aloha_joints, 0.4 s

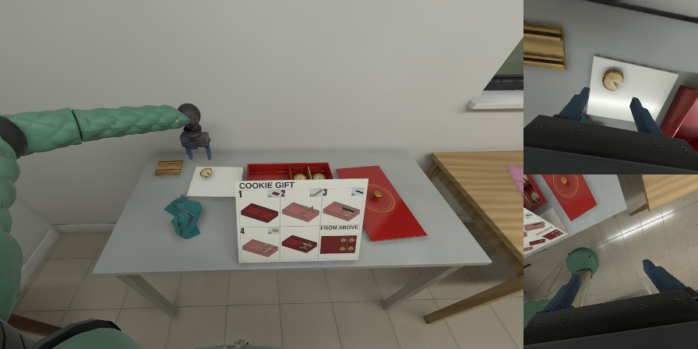R joints 37 126 -27 126 122 -85 15, 414 -594 1386, 0 0 -100, 0 -100 0, 110. L joints 79 53 -99 89 -96 72 43, 824 395 921, 0 0 -100, 10 -99 0, 73. Torso joints 806. Base. Head 9 46. Camera 139 11 1567, 69 10 -72, 15 -99 0
[1.384, 0.930, -1.719, 1.553, -1.681, 1.264, 0.751, 0.66, 0.638, 2.204, -0.476, 2.193, 2.123, -1.479, 0.254, 1.00, 0.806, 0.000, 0.000, 0.000, 0.149, 0.798]

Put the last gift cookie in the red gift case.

[1.360, 0.902, -1.750, 1.516, -1.693, 1.219, 0.727, 0.66, 0.637, 2.204, -0.475, 2.192, 2.123, -1.480, 0.254, 1.00, 0.806, 0.000, 0.000, 0.000, 0.148, 0.798]
